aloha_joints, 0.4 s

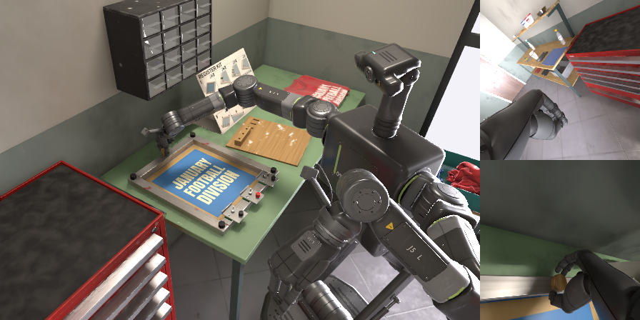R joints 81 75 -96 71 55 -75 98, 423 -683 54, -1 0 -100, -2 -100 0, 38, tips 16 21 124, 24 73 125, 6 74 125, -10 41 60, -21 40 55. L joints 105 48 -62 98 75 -100 44, 504 246 401, 0 0 -100, -100 0 0, 0, tips 13 -49 121, 21 -45 123, 5 -50 125, -12 -51 122, -28 -88 110. Torso joints 284. Base. Camera 780 520 975, -41 -67 -61, -87 49 5
[1.826, 0.846, -1.083, 1.710, 1.307, -1.753, 0.769, 0.00, 0.013, -0.049, 0.121, 0.021, -0.045, 0.123, 0.005, -0.050, 0.125, -0.012, -0.051, 0.122, -0.028, -0.088, 0.110, 1.415, 1.310, -1.678, 1.234, 0.952, -1.303, 1.707, 0.39, 0.016, 0.021, 0.124, 0.024, 0.073, 0.125, 0.006, 0.074, 0.125, -0.010, 0.041, 0.060, -0.021, 0.040, 0.055, 0.284, 0.000, 0.000, 0.000]

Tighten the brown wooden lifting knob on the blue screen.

[1.826, 0.846, -1.083, 1.710, 1.306, -1.753, 0.768, 0.01, 0.021, -0.082, 0.098, 0.019, -0.027, 0.113, 0.005, -0.038, 0.118, -0.012, -0.051, 0.122, -0.027, -0.087, 0.110, 1.359, 1.503, -1.656, 1.352, 1.068, -0.796, 1.001, 0.39, 0.015, 0.020, 0.124, 0.023, 0.073, 0.125, 0.006, 0.073, 0.125, -0.010, 0.041, 0.064, -0.022, 0.040, 0.058, 0.284, 0.000, 0.000, 0.000]
